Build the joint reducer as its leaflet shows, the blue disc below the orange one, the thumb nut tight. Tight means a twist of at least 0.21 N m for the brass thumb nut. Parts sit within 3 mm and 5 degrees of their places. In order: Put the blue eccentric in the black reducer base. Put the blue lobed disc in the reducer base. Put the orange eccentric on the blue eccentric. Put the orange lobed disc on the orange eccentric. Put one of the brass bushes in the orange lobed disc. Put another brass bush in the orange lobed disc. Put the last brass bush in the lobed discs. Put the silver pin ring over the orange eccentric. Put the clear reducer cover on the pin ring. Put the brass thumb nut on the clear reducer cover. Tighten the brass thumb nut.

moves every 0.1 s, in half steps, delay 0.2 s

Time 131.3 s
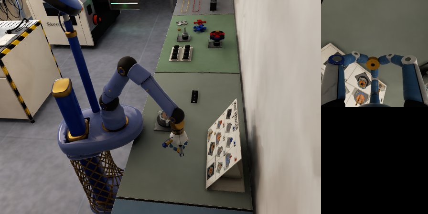C541 R495783492500600499468501595024t500476633i515509632m485510632e441669526

R483500611503408503500
R484500609503408501500
R485500611502406499500
R484500609501408502500e477490500
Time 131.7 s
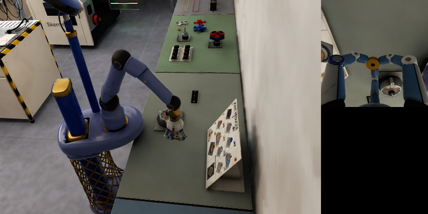C541 R492783516500600499415500553024t500476633i515509632m485509632e435664533

R484502607501410502500e480500465
R485500604503410501500t500509495i490494494m510492493e488510441
R486498608503410501500e503522434
R487498610503416501500e519528439
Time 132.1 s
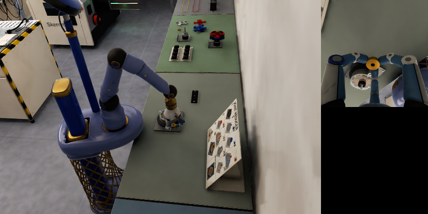C541 R488783538499600499401499488024t500476633i515509632m485509632e431664529

R487500610503424501500e536534452
R487502610504442501500e553538463
R487506606504460501500e563544474
R487514593503478501500e569548485
